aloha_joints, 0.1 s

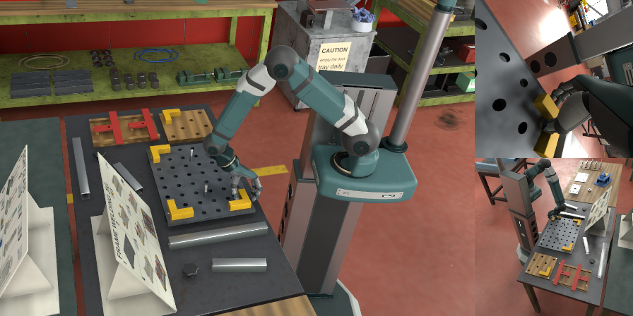R joints 99 46 111 62 148, 17 -316 47, 33 7 -94, -28 96 -3, 39, tips 15 20 124, 24 75 125, 6 74 125. Torso joints 696. Base. Camera 1268 -494 1196, -78 9 -61, 3 99 10
[1.723, 0.810, 1.946, 1.080, 2.581, 0.41, 0.015, 0.020, 0.124, 0.024, 0.075, 0.125, 0.006, 0.074, 0.125, 0.696, 0.000, 0.000, 0.000]

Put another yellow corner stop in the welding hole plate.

[1.722, 0.797, 1.950, 1.087, 2.581, 0.41, 0.015, 0.019, 0.124, 0.024, 0.074, 0.125, 0.006, 0.075, 0.125, 0.696, 0.000, 0.000, 0.000]
